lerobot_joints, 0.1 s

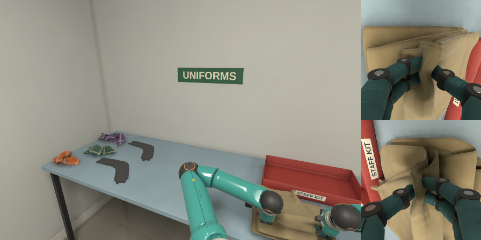R joints 127 62 -75 137 65 -95 -77, 488 -90 83, 64 0 -77, -77 0 -64, 4, tips 0 -13 146, 12 8 145, -12 8 146. L joints 127 67 -75 141 -114 93 103, 479 109 80, 63 -1 -78, 78 0 63, 5, tips 0 19 145, 12 -3 146, -12 -3 146. Torso joints 303. Base. Camera -273 175 735, 87 37 -32, 38 -93 -3
{"right_j1.pos": 127.4, "right_j2.pos": 62.5, "right_j3.pos": -75.2, "right_j4.pos": 137.4, "right_j5.pos": 65.1, "right_j6.pos": -94.6, "right_j7.pos": -76.8, "right_grip.pos": 3, "right_thumb_x.pos": 0.0, "right_thumb_y.pos": -12.8, "right_thumb_z.pos": 145.9, "right_index_x.pos": 11.5, "right_index_y.pos": 8.3, "right_index_z.pos": 145.5, "right_middle_x.pos": -11.5, "right_middle_y.pos": 8.4, "right_middle_z.pos": 146.3, "left_j1.pos": 126.9, "left_j2.pos": 66.7, "left_j3.pos": -75.4, "left_j4.pos": 140.7, "left_j5.pos": -114.4, "left_j6.pos": 93.0, "left_j7.pos": 102.6, "left_grip.pos": 4, "left_thumb_x.pos": 0.0, "left_thumb_y.pos": 19.1, "left_thumb_z.pos": 145.0, "left_index_x.pos": 11.5, "left_index_y.pos": -2.7, "left_index_z.pos": 145.7, "left_middle_x.pos": -11.5, "left_middle_y.pos": -2.6, "left_middle_z.pos": 145.5, "t1.pos": 303.0, "forward.pos": 0.0, "left.pos": 0.0, "turn_left.pos": 0.0}

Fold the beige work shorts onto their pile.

{"right_j1.pos": 126.6, "right_j2.pos": 61.8, "right_j3.pos": -75.9, "right_j4.pos": 139.5, "right_j5.pos": 63.4, "right_j6.pos": -95.6, "right_j7.pos": -74.4, "right_grip.pos": 0, "right_thumb_x.pos": 0.0, "right_thumb_y.pos": 6.2, "right_thumb_z.pos": 136.6, "right_index_x.pos": 11.5, "right_index_y.pos": -3.3, "right_index_z.pos": 140.1, "right_middle_x.pos": -11.5, "right_middle_y.pos": -4.9, "right_middle_z.pos": 140.3, "left_j1.pos": 125.8, "left_j2.pos": 66.1, "left_j3.pos": -76.1, "left_j4.pos": 142.8, "left_j5.pos": -116.4, "left_j6.pos": 94.1, "left_j7.pos": 105.1, "left_grip.pos": 0, "left_thumb_x.pos": 0.0, "left_thumb_y.pos": 1.8, "left_thumb_z.pos": 138.5, "left_index_x.pos": 11.5, "left_index_y.pos": 9.2, "left_index_z.pos": 139.8, "left_middle_x.pos": -11.5, "left_middle_y.pos": 9.3, "left_middle_z.pos": 140.0, "t1.pos": 303.1, "forward.pos": 0.1, "left.pos": 0.1, "turn_left.pos": 0.0}
